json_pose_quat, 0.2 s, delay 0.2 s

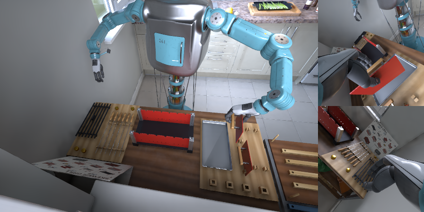R 379 -401 237, 0 0 -100, 91 42 0, 26, tips 15 26 124, 22 68 126, 4 67 126. L 376 485 254, 0 2 -100, -18 98 2, 39, tips 15 -19 124, 21 -73 125, 4 -74 125. Base. Camera 926 401 921, -54 -35 -76, -47 88 -8
{"right": {"position": [0.379, -0.401, 0.237], "rotation": [0.001, -0.538, -0.843, 0.001], "gripper": 0.026, "thumb": [0.015, 0.026, 0.124], "index": [0.022, 0.068, 0.126], "middle": [0.004, 0.067, 0.126]}, "left": {"position": [0.376, 0.485, 0.254], "rotation": [0.000, -0.091, 0.996, 0.011], "gripper": 0.039, "thumb": [0.015, -0.019, 0.124], "index": [0.021, -0.073, 0.125], "middle": [0.004, -0.074, 0.125]}, "base": [0.000, 0.000, 0.000]}

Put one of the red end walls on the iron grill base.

{"right": {"position": [0.378, -0.401, 0.237], "index": [0.021, 0.067, 0.126]}, "left": {"position": [0.374, 0.485, 0.256], "rotation": [0.001, -0.091, 0.996, 0.012], "gripper": 0.024, "thumb": [0.018, -0.054, 0.113], "index": [0.020, -0.050, 0.118], "middle": [0.004, -0.061, 0.121]}, "base": [0.005, 0.000, -0.032]}
